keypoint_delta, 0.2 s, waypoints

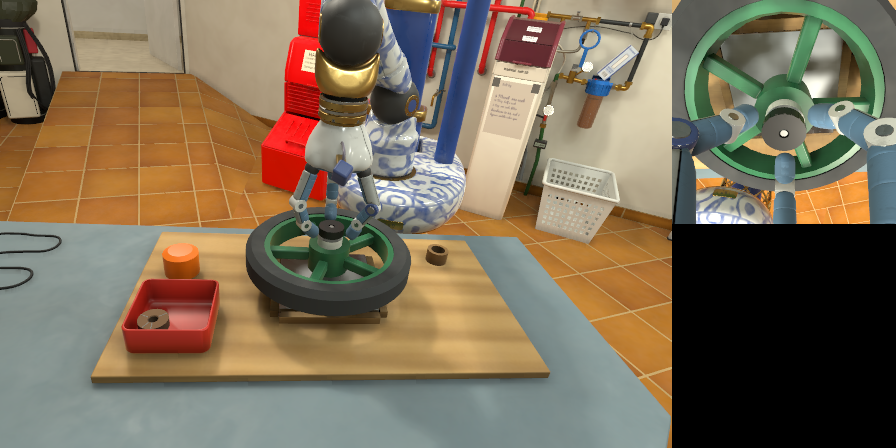R 22 301 535, 0 100 0, -88 0 47, 46, tips 0 -31 146, 27 14 146, -26 16 146. Camera 1277, 4 49 87, 100 -9 0

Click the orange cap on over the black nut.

R493478501510501494486500507t500492500i507505500m492503500
